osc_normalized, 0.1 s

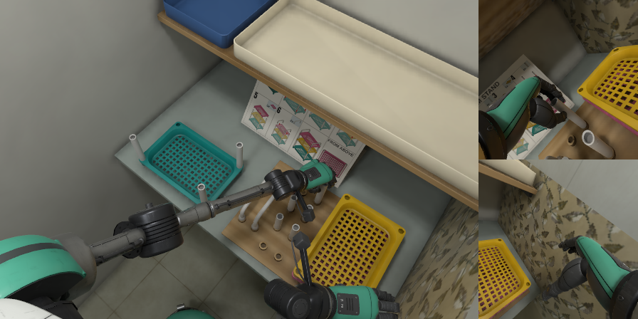R 420 -168 323, 30 -19 -94, 56 -76 33, 96, tips 15 -12 123, 21 106 124, 4 106 125, -13 107 122, -28 104 102. L 680 66 129, 33 -11 -94, -89 28 -35, 17, tips 15 -27 125, 24 -60 126, 6 -58 126, -10 -40 66, -21 -39 59. Camera 170 -72 1094, 36 34 -87, 68 -73 0

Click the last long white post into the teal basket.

[0.000, 0.000, 0.000, 0.000, 0.000, 0.000, -1.00, 0.000, 0.000, 0.000, 0.000, 0.000, 0.000, 0.000, 0.000, 0.000, 0.000, 0.000, 0.000, 0.000, 0.000, 0.000, 0.000, 0.000, 0.000, 0.000, 0.000, 0.000, 1.00, 0.006, -0.029, -0.013, -0.004, 0.012, -0.009, -0.006, 0.016, -0.007, 0.000, 0.006, -0.006, 0.000, 0.000, 0.000]
